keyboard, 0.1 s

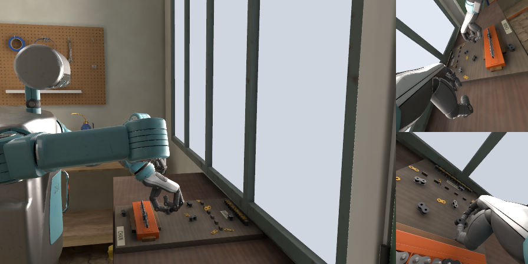R -87 393 1037, 5 100 4, 100 -5 -5, 1, tips 18 34 107, 19 56 108, 6 44 64. L -159 343 1307, 0 100 0, -75 0 66, 15, tips 17 -25 106, 17 -68 108, 6 -43 74. Base. Camera 445, 0 13 99, 100 -1 0

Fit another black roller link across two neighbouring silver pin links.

R> a18 r4 w4 i1 q4 x1
